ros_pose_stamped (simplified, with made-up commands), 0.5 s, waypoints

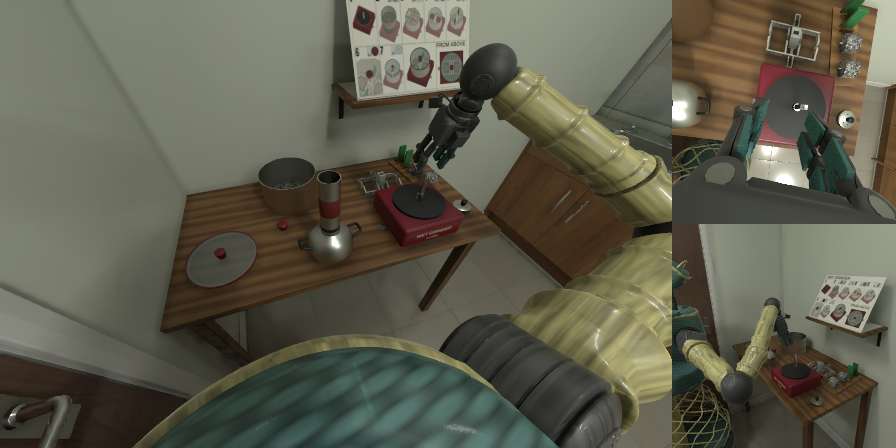R 508 -510 279, 32 -8 -94, -25 -97 0, 50. Camera 122 -36 602, 62 -30 -72, -44 -90 0
pose: {position: {x: 0.5084, y: -0.5104, z: 0.2789}, orientation: {x: 0.978, y: -0.125, z: 0.168, w: 0.020}}
gripper: {position: 0.0497}

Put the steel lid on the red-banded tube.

pose: {position: {x: 0.4998, y: -0.6800, z: 0.1737}, orientation: {x: 0.977, y: -0.126, z: 0.168, w: 0.025}}
